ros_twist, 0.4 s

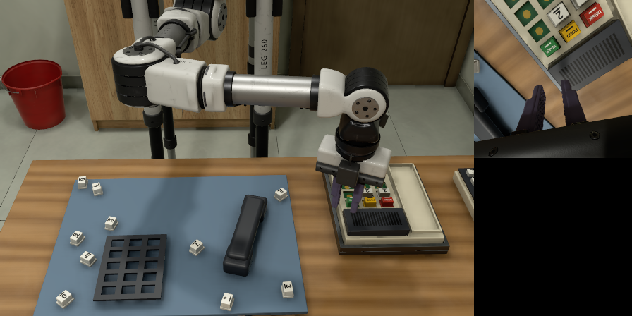R 696 262 85, -1 0 -100, 41 91 0, 22. Base. Camera 1336 58 725, -77 2 -64, 2 100 0

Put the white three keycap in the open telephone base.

twist: {linear: {x: 0.182, y: -0.161, z: -0.023}, angular: {x: -0.01, y: 0.01, z: -1.39}}
gripper: {position: 0.022}
cmd_vel: {linear: {x: 0.000, y: 0.000}, angular: {z: 0.000}}
